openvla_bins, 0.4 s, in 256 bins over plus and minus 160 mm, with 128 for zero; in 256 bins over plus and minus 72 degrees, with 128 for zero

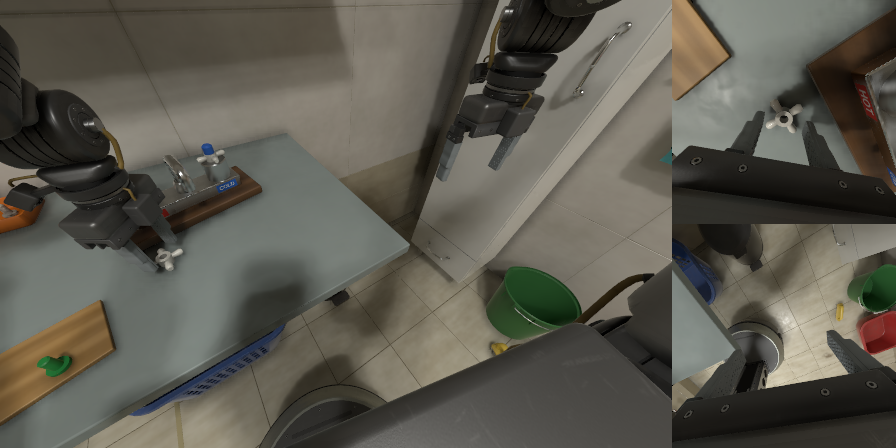R 251 -105 417, 0 70 71, 95 -22 22, 110. L -308 46 388, 0 70 72, 2 -72 70, 52. Base. Head -18 45. Camera 343, 0 -70 -71

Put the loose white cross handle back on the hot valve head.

128 128 128 128 128 128 255 127 132 132 128 128 128 120 128 128 128 128 128
